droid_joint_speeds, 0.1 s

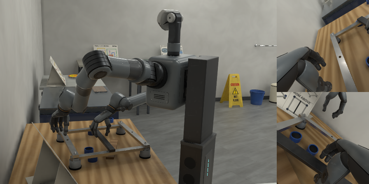R joints 39 36 -74 114 29 -50 34, 432 87 85, -4 7 -100, 56 83 4, 44, tips 17 16 123, 26 77 125, 6 77 125, -15 77 121. L joints 73 103 -111 127 37 -19 56, 494 329 163, 0 1 -100, -94 33 0, 44, tips 17 -17 124, 26 -77 125, 6 -77 125, -15 -77 121. Torso joints 734. Base. Camera -601 1421 712, 50 -84 -22, -86 -52 3

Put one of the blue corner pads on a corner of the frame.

[0.03, 0.54, 0.27, 0.60, 0.23, -0.21, 0.10, 0.54, 0.000, 0.000, 0.000, 0.000, 0.000, 0.000, 0.000, 0.000, 0.000, 0.000, 0.000, 0.000, 0.05, -0.31, -0.19, -0.01, 0.19, 0.35, -0.85, 0.43, 0.000, 0.050, 0.000, 0.010, -0.060, 0.000, 0.000, -0.050, 0.000, -0.010, -0.060, 0.000, -0.004, 0.000, 0.000, 0.00]
